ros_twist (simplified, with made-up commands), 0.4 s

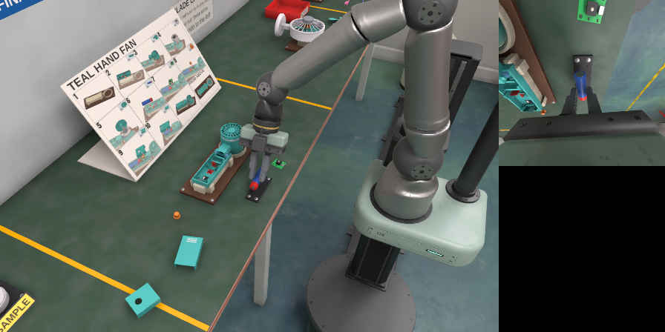R 216 -352 52, 41 3 -91, -8 100 0, 17. Base. Camera 880 -61 775, -65 -31 -69, -43 90 0

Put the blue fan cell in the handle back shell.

twist: {linear: {x: 0.008, y: -0.033, z: 0.042}, angular: {x: -0.01, y: 0.00, z: 0.72}}
gripper: {position: 0.012}
cmd_vel: {linear: {x: 0.000, y: 0.000}, angular: {z: 0.000}}
